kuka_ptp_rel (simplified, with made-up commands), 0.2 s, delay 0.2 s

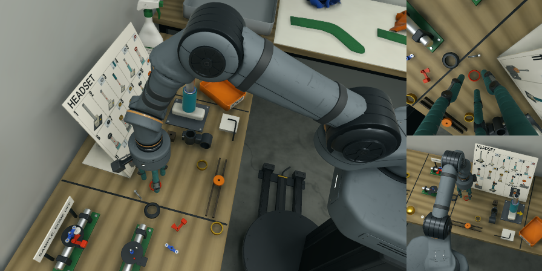R joints -32 19 62 96 -7 26 85, 574 172 48, 0 0 -100, 98 21 0, 51. Torso joints 815. Base. Camera 341 475 792, 19 -56 -81, -90 -42 8

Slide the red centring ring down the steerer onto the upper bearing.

PTP_REL {A1 0.03, A2 -0.09, A3 1.87, A4 -1.07, A5 0.22, A6 -0.99, A7 0.34}
